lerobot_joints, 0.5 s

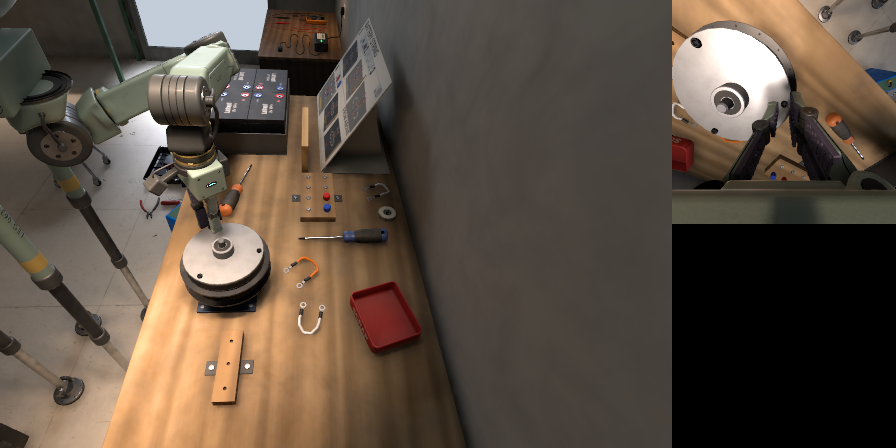R joints -21 106 69 113 66 102 53, 542 -260 120, 0 0 -100, -48 87 0, 14. Torso joints 594. Camera 649 -766 636, 18 66 -73, 98 -19 7
{"j1.pos": -20.6, "j2.pos": 106.3, "j3.pos": 68.7, "j4.pos": 112.8, "j5.pos": 66.1, "j6.pos": 102.3, "j7.pos": 53.1, "grip.pos": 12, "t1.pos": 593.9}

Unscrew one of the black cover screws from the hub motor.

{"j1.pos": -19.3, "j2.pos": 106.2, "j3.pos": 68.8, "j4.pos": 112.0, "j5.pos": 66.5, "j6.pos": 102.6, "j7.pos": 120.8, "grip.pos": 12, "t1.pos": 593.5}
